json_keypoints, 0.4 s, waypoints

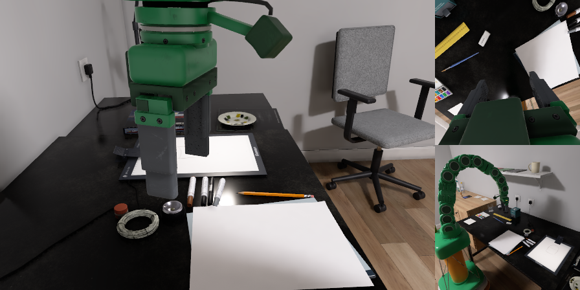R 532 -196 247, 3 1 -100, -33 -95 -2, 83. Camera 502 101 406, -3 -90 -43, -100 4 -2
{"arm": {"points": [528.3, -197.8, 367.3, 549.0, -147.4, 248.7, 515.5, -244.8, 246.2]}}

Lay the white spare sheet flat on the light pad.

{"arm": {"points": [512.3, -240.6, 335.8, 550.2, -199.6, 218.8, 492.1, -278.3, 213.4]}}
